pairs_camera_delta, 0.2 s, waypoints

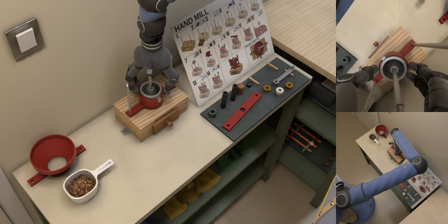R -50 -81 1299, -2 62 79, -99 -12 6, 77, tips 0 -47 178, 15 52 180, -15 52 180. Base. Camera 1095, 0 -63 -78

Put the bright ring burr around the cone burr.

position x=+0 y=+0 z=+0 grip=+11 thumb thumb_x=+0 thumb_y=-8 thumb_z=-1 index index_x=+0 index_y=+3 index_z=-1 middle middle_x=+0 middle_y=+3 middle_z=-1 | base forward=+0 left=+0 turn_left=+0.1
